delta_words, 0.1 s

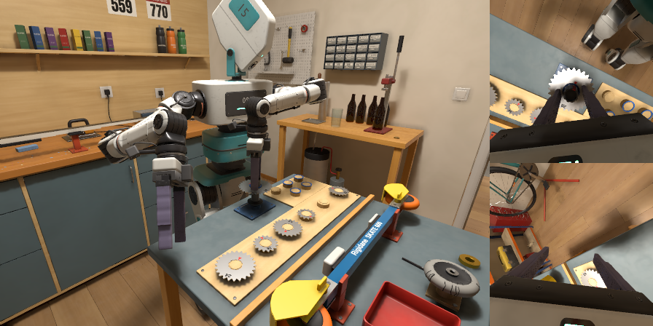R -152 350 453, 8 84 -53, -2 53 85, 113. L 38 384 807, -1 100 0, 17 0 99, 52. Base. Camera 481, 0 36 93, 100 0 0

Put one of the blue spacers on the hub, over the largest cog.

R right 31 down 10 away 13 cw 1 tipright 2 L right 4 up 19 away 2 tipnear 3 ccw 1 tipleft 1
